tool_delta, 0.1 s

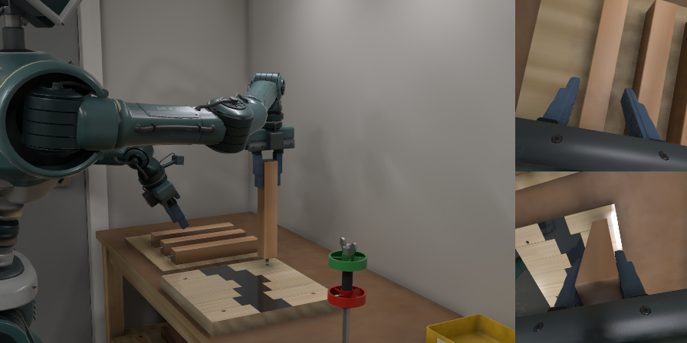R 23 326 1529, 0 100 -1, 89 0 45, 34. L -201 478 1756, 43 87 23, 45 2 -89, 52. Base. Camera 549, 0 20 98, 100 0 0

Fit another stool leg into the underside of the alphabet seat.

R501501504500500500466 L499499525500500499502 B500500500
